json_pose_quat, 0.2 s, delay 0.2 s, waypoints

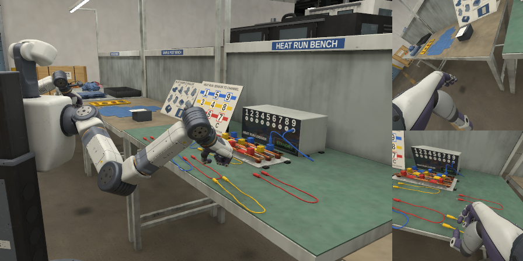R -51 -724 909, 39 25 -88, 53 -85 0, 6, tips 18 31 106, 18 62 108, 6 43 75, -10 40 66, -21 39 60. L 582 128 944, 0 0 -100, -100 0 0, 96, tips 15 12 123, 21 -106 124, 4 -106 125, -13 -107 122, -28 -104 102. Base. Camera -1006 -824 1252, 96 16 -23, 16 -99 0
{"right": {"position": [-0.051, -0.724, 0.909], "rotation": [0.068, -0.932, -0.270, -0.230], "gripper": 0.006, "thumb": [0.018, 0.031, 0.106], "index": [0.018, 0.062, 0.108], "middle": [0.006, 0.043, 0.075], "ring": [-0.010, 0.040, 0.066], "little": [-0.021, 0.039, 0.060]}, "left": {"position": [0.582, 0.128, 0.944], "rotation": [0.000, 0.707, -0.707, 0.000], "gripper": 0.096, "thumb": [0.015, 0.012, 0.123], "index": [0.021, -0.106, 0.124], "middle": [0.004, -0.106, 0.125], "ring": [-0.013, -0.107, 0.122], "little": [-0.028, -0.104, 0.102]}, "base": [0.000, 0.000, 0.000]}

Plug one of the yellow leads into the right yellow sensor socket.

{"right": {"position": [-0.027, -0.726, 0.873], "rotation": [0.068, -0.934, -0.267, -0.229], "gripper": 0.008, "thumb": [0.018, 0.031, 0.107], "index": [0.017, 0.062, 0.107], "ring": [-0.010, 0.040, 0.067], "little": [-0.021, 0.039, 0.059]}}
